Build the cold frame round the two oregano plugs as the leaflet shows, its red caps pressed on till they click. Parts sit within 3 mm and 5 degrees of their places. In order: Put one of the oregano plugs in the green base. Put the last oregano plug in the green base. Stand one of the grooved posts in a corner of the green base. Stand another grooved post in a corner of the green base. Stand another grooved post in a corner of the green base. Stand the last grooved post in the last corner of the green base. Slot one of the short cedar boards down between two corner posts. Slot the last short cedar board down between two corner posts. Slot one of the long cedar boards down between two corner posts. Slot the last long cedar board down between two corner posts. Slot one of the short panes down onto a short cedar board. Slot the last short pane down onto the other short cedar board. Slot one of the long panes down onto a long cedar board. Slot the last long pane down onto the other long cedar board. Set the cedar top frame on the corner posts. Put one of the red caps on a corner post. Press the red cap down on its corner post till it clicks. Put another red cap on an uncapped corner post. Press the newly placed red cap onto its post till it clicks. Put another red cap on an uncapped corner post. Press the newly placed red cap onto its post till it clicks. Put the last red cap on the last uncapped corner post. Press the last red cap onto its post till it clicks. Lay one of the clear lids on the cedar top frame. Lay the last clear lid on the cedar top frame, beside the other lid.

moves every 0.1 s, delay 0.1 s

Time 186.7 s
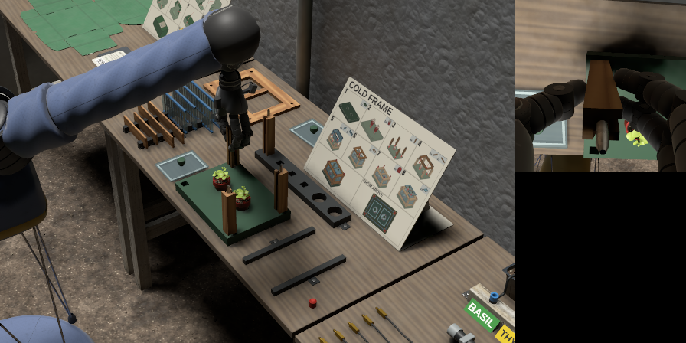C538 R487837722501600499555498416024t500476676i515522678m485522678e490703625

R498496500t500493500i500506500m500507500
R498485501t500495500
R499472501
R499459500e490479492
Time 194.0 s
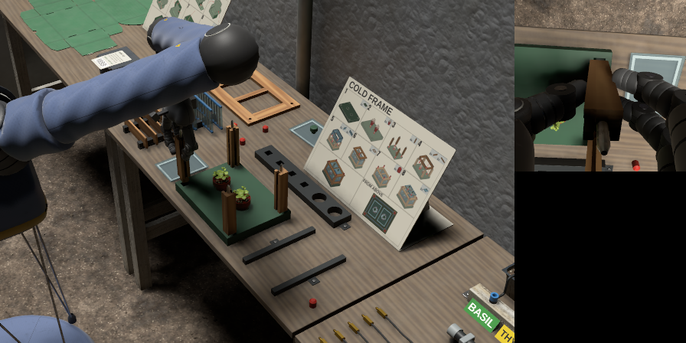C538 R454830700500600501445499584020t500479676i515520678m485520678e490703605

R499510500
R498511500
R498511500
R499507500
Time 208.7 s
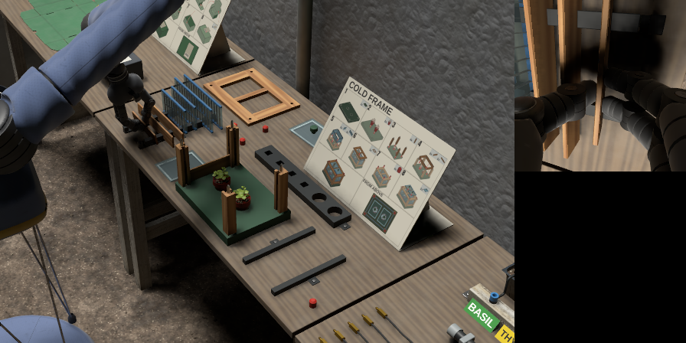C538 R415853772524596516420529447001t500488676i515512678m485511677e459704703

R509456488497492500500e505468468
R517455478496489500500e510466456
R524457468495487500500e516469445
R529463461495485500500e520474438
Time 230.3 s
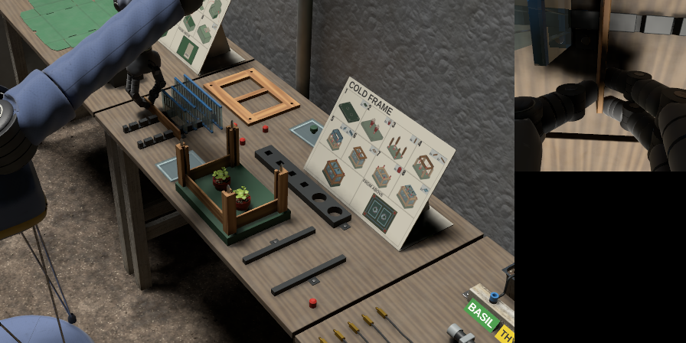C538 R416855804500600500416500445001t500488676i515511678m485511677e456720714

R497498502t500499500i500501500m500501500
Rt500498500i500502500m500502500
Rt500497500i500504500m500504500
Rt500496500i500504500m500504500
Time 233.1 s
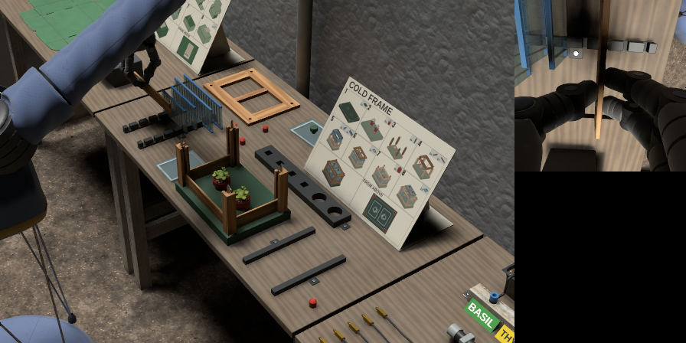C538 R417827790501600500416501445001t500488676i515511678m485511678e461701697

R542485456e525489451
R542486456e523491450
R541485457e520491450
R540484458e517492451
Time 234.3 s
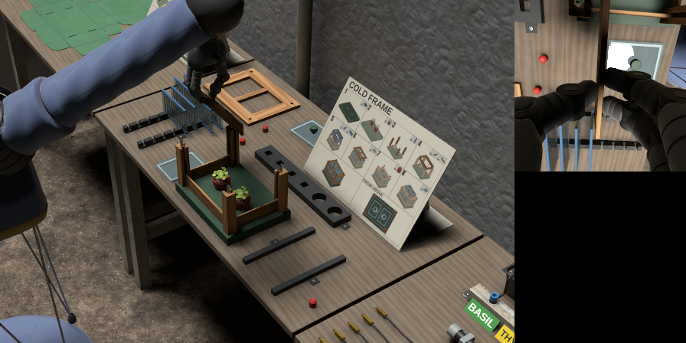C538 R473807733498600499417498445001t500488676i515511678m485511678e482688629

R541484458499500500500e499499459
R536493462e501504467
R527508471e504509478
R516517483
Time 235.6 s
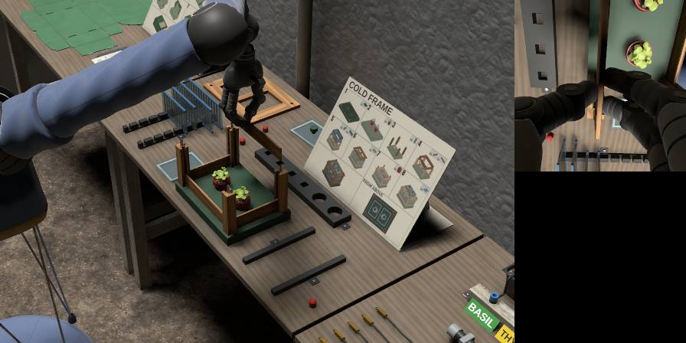C538 R495810710498600498417497445001t500488676i515511678m485511678e484692607

hold
hold
hold
R499506501500501501500
R500512501499502503500
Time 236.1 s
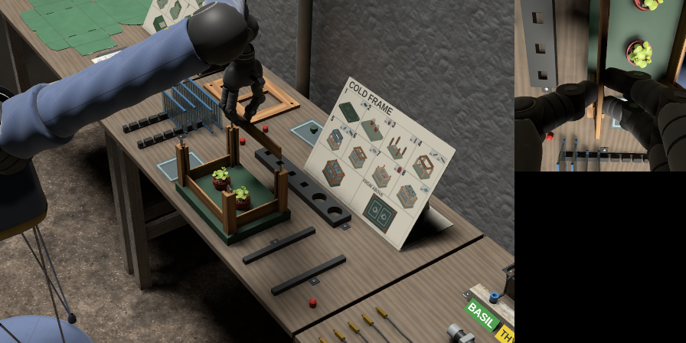C538 R495810710498600498417497445001t500488676i515511678m485511678e484692607

R500515500
R499514500
R497512500
R497513500
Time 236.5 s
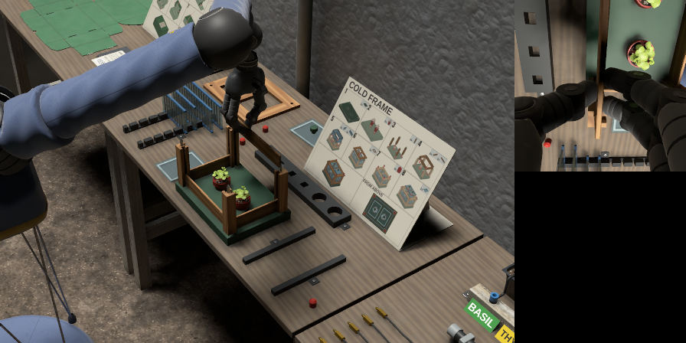C538 R495816710495600497416494446001t500488676i515511678m485511678e487696609

R498521500e506512503
R499529500e508516504
R499537501m500489495e511521505
R499540500e512524506
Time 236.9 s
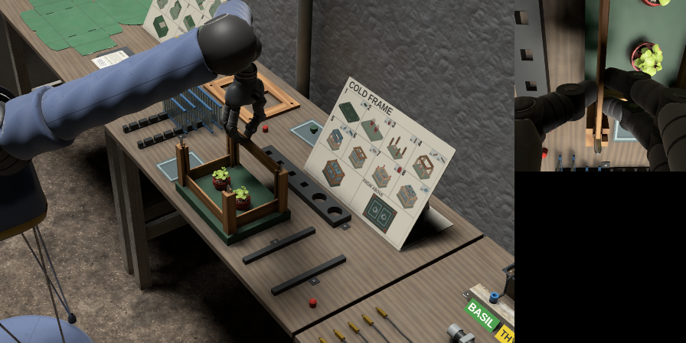C538 R495826710495600497416495446001t500488676i515511678m485511678e489701611

R498540500e513530504
R498537500e515539499
R499528500e512533498
R499518500
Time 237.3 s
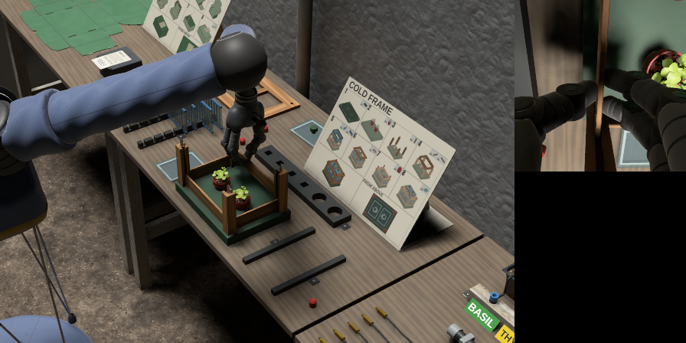C538 R495844710495600497416494446001t500488676i515511678m485511678e494714613

R498507500
R498501500
hold
hold
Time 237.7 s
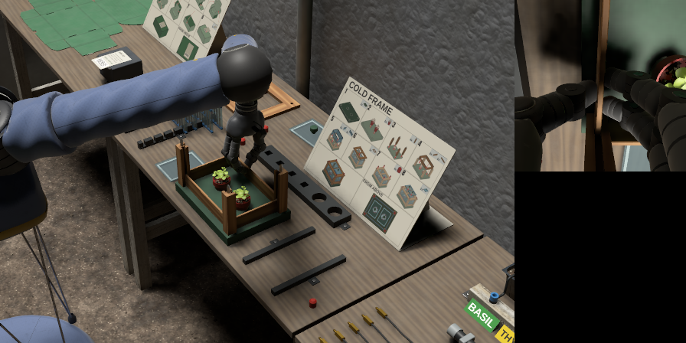C538 R495849710495600497416495446000t500488676i515511678m485511677e496718613

Rt500510496i500492497m500492497
Rt500503499i500497499m500497499
Rt500499500i500501500m500501500
Rt500498500i500502500m500502500
R498499500t500497500i500503500m500503500
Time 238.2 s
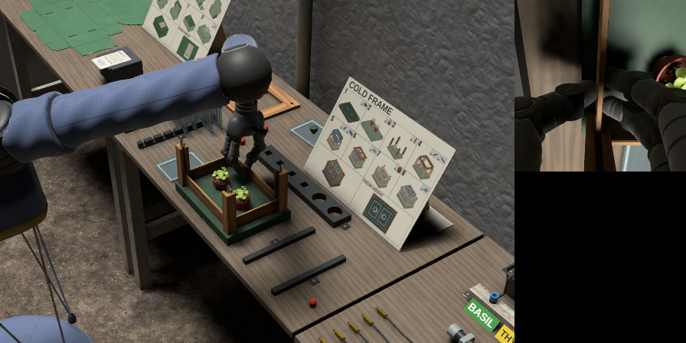C538 R495849710495600497416495446004t500486677i515512678m485512678e496718613

R498496500t500496500i500504500m500504500
R499486500t500495500i500505500m500505500
R499475501t500497500
R499463501
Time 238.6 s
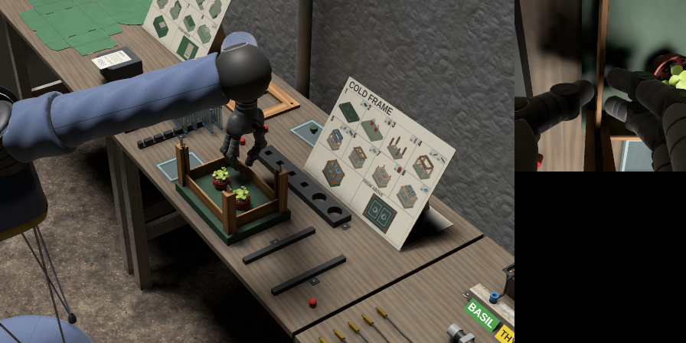C538 R495845710495600498416495446013t500482677i515516678m485516678e496717612

R498455500e491477492
R498450502e490474491
R496450505501500499500e489475495
R488452515501500498500
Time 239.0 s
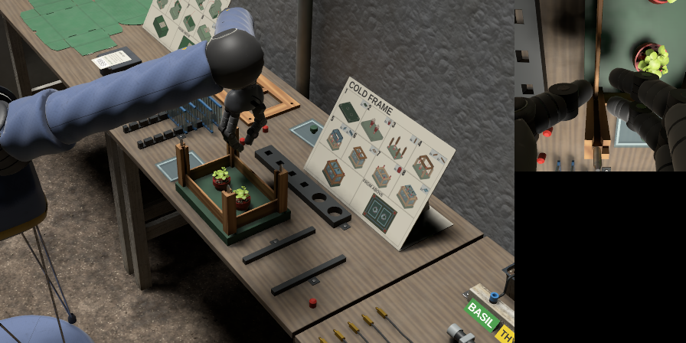C538 R495826711496600498416496446015t500481677i515518678m485518678e492707609

R478456527501500497500
R470468538502500495500
R464481545503499495500e493486535
R462492547503499495500e494490541
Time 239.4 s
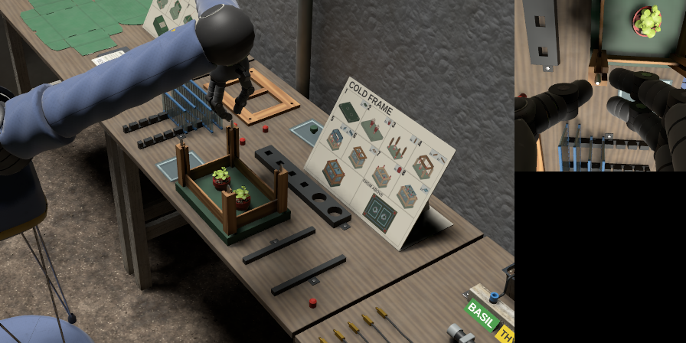C538 R485810724502600502416502446015t500481677i515518678m485518678e487697615

R462497547503500495500e495494543
R461502547504500495500e495497545
R461505547504500495500e493499547
R461506547504500494500e491501550
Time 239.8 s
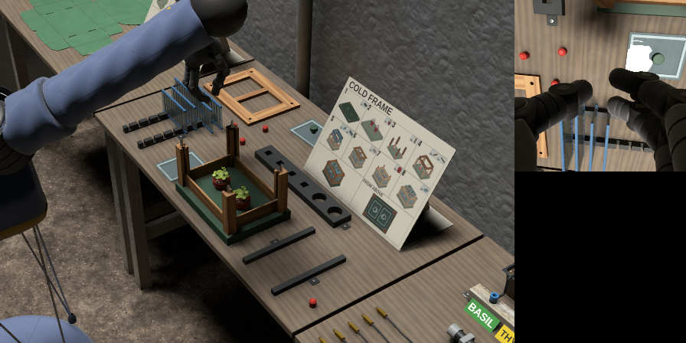C538 R469810744510599506417512446015t500481677i515518678m485518678e484692635

R462508546504499494500e489503551
R462511546504499495500e487504552
R462515546504500495500e485507553
R463519545504500495500e483510554
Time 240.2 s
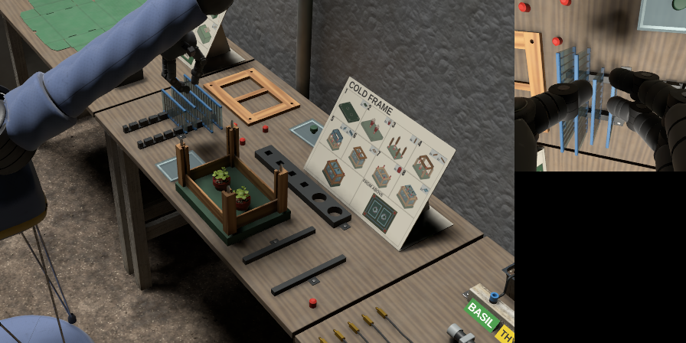C538 R452815765518598511418521446015t500481677i515518678m485518678e478692659

R466523541504500496500e483514552
R473528532503499496500
R482531521503499497500
R490526511
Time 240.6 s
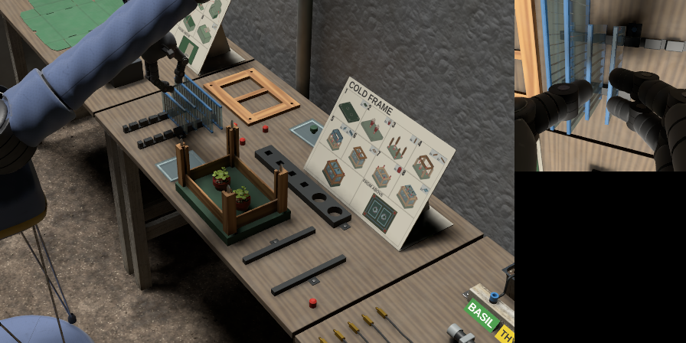C538 R440826781524596515420528447015t500481677i515518678m485518678e469697682

R497518503
R499509499
hold
hold
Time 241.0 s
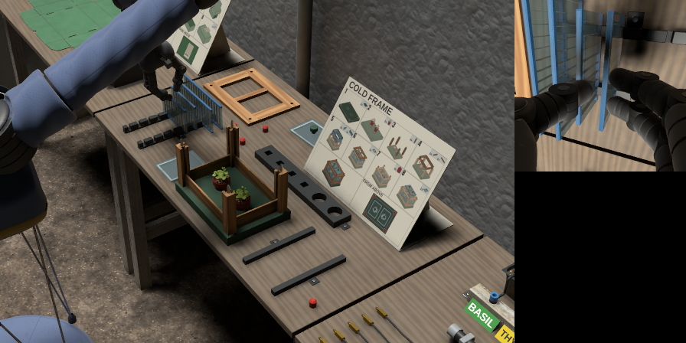C538 R438833783524596516420529447015t500481677i515518678m485518678e470703688

hold
R499511501500500499500
R499522501t500504500i500495500m500496500e500514511
R499524501t500505500i500494500
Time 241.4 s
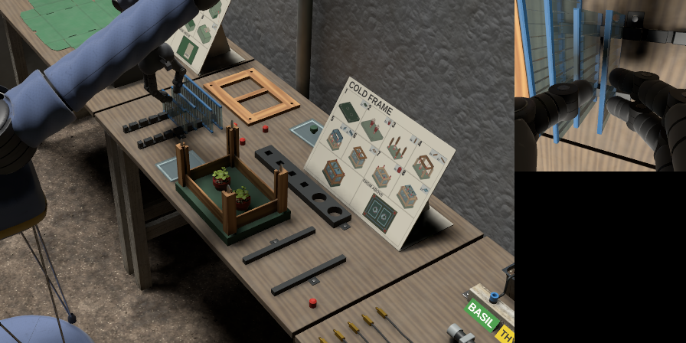C538 R438837783525595516420530447015t500481677i515518678m485518678e470704689

R499519500500501500500t500505500m500496500
R499510500t500505500i500494499m500495500
R498502500t500499500i500499499
Rt500499500m500495500
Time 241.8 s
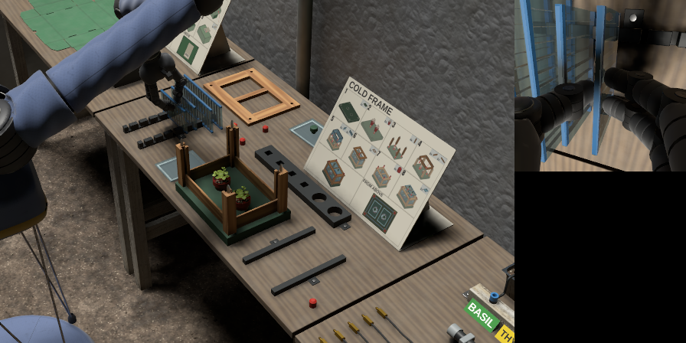C538 R439843783525595516420530448005t500486677i515512679m485513678e470709692

Rt500505498i500496499m500498499
Rt500511496i500493498m500496498
Rt500515494i500490497m500494497
R499497500
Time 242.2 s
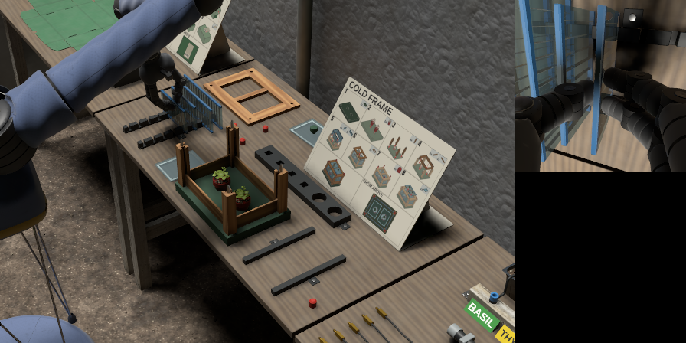C538 R438843783525595516420530448003t500486677i515512678m485512678e470709692

R499488500t500512495i500490496m500492497
R498477499500501500500t500511495
R495467493501506502500
R494461486502513504500e501479480
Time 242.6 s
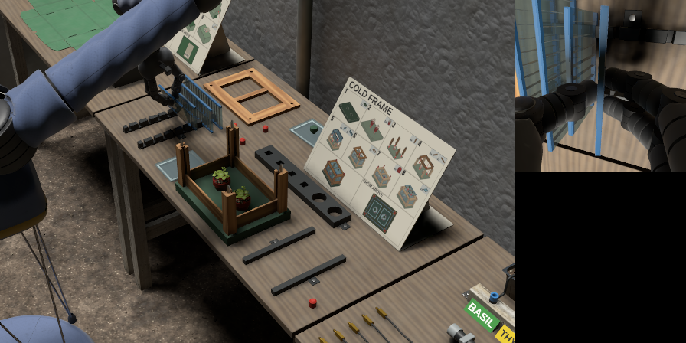C538 R438837783525596516419529450001t500488676i515512678m485512678e470706690

R497457477502519505500
R503455468502523507500
R510459461502527508500
R516465457501529509500e517488448
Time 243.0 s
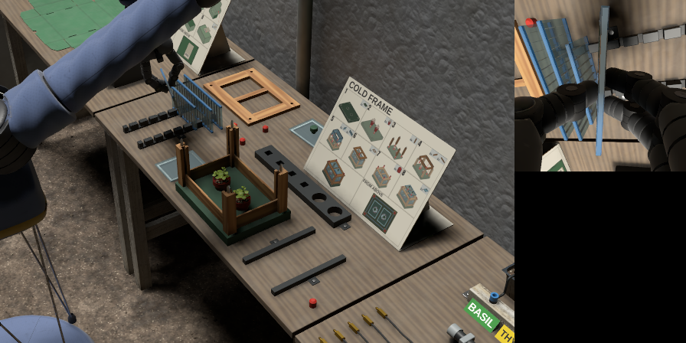C538 R438818771520597513405523477001t500488676i515512678m485512678e473697677

R520470456501530509500e508478446
R522474455500531508500e507480445
R523478455500531508500e510491446
R525482456499530507500i500489496m500491496e505487446
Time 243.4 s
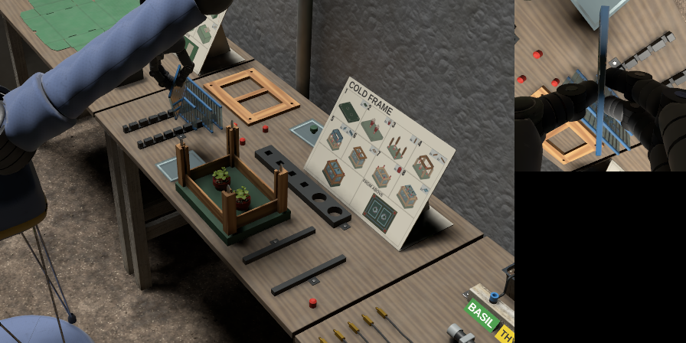C538 R447806751513599508403511522001t500488676i515512678m485512678e478689653

R527483454499530507500e502488446
R527482453498530507500e506498445
R528484452498529506500e508505446
R528487453497526505500t500509497i500489495e505505449
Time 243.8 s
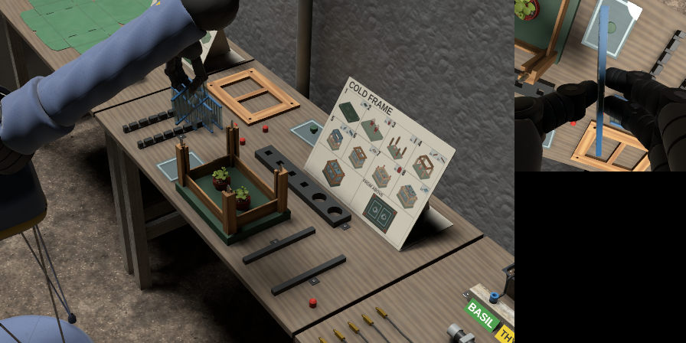C538 R459799730504600504422501563001t500488676i515511678m485512678e480685628

R524489459497521504500e495494458
R518493466497515502500e492491467
R511500478498509501500e497498480
R505506489499505500500e503506491
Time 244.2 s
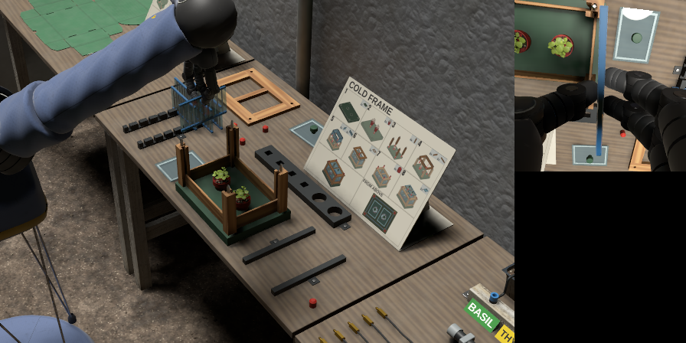C538 R469796713500600501443499582001t500488676i515511678m485512678e479683608

R502505496499502500500e503505498
hold
hold
hold
